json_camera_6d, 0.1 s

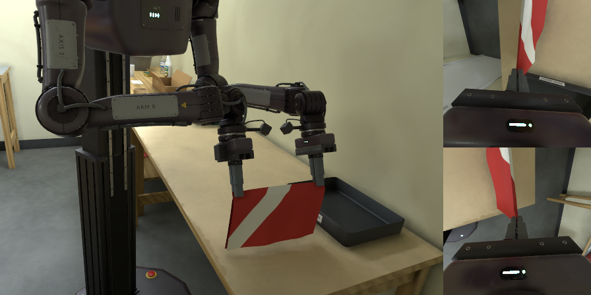R 38 104 762, 9 99 -6, 38 -9 -92, 2. L 255 89 854, 9 99 -6, -37 9 92, 2. Base. Camera 1346, 9 -93 -36
{"right": {"position": [0.038, 0.104, 0.762], "rotation": [0.923, -0.056, 0.382, 0.376, -0.093, -0.922], "gripper": 0.002}, "left": {"position": [0.255, 0.089, 0.854], "rotation": [-0.923, 0.060, -0.380, -0.374, 0.093, 0.923], "gripper": 0.002}, "base": [0.000, 0.000, 0.000]}

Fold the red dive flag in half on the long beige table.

{"right": {"position": [0.039, 0.101, 0.759], "rotation": [0.922, -0.049, 0.384, 0.377, -0.104, -0.920], "gripper": 0.001}, "left": {"position": [0.256, 0.087, 0.850], "rotation": [-0.923, 0.061, -0.380, -0.372, 0.107, 0.922], "gripper": 0.001}, "base": [0.000, 0.000, 0.000]}
